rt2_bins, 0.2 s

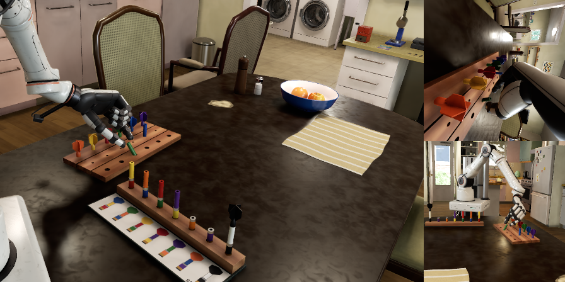R 514 453 64, 52 -54 -66, 71 70 -2, 17, tips 21 40 177, 22 95 178, 9 62 105, -14 57 94, -30 56 85. Camera 102 -638 659, 50 74 -45, 85 -51 11

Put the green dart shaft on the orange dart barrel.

0 133 123 121 128 128 128 233 128 131 128 128 125 128 128 128 128 128 128 128 128 128 128
